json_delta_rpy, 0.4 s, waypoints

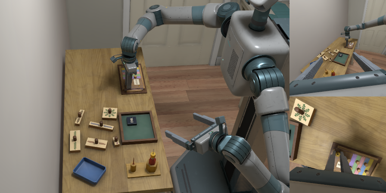R 552 -216 39, 0 0 -100, 19 -98 0, 19. L 409 339 327, 45 -79 -40, -85 -52 5, 128. Base. Camera 719 1203 1319, -13 -71 -69, -99 13 6

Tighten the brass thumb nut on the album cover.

{"right": {"position": {"x": 0.0, "y": 0.2, "z": -0.8}, "rotation": {"roll": 0.1, "pitch": -0.2, "yaw": -56.0}, "grip": 0.11}, "left": {"position": {"x": 0.0, "y": 0.2, "z": 0.0}, "rotation": {"roll": 0.0, "pitch": -0.1, "yaw": 0.0}}, "base": {"forward": 0.0, "left": 0.1, "turn_left": 0.0}}
